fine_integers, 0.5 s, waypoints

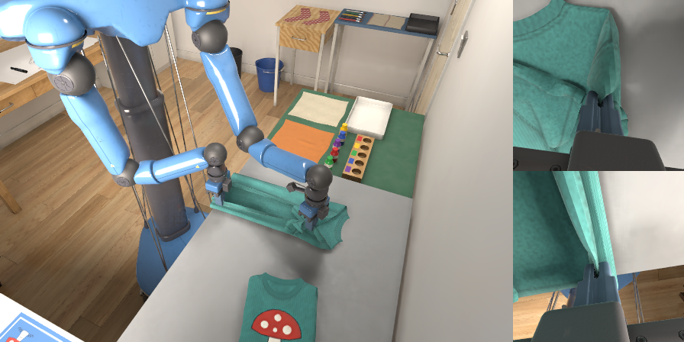R 305 66 40, 0 0 -100, 47 -88 0, 3. L 600 236 61, 0 0 -100, 10 -99 0, 4. Base. Camera 1033 -341 958, -57 45 -68, 62 79 1
30527,6564,3973,30457,7573,6,335,59953,23587,6133,-31352,-1575,-40,360,0,0,0

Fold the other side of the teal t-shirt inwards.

29853,7847,3201,30456,7587,-13,170,58337,26503,4682,-31206,3712,-21,174,0,-5,1
